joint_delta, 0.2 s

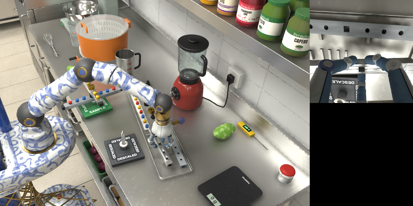R joints 18 46 -34 70 29 72 75, 525 -328 71, 5 5 -100, -62 -78 -8, 26, tips 0 -18 146, 16 7 145, -24 14 147. Torso joints 521. Base. Camera 27 -1113 1107, 38 65 -65, 87 -49 2

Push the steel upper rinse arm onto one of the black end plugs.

R522416555579536455341485t500505498i492501498m511491495 B500500500
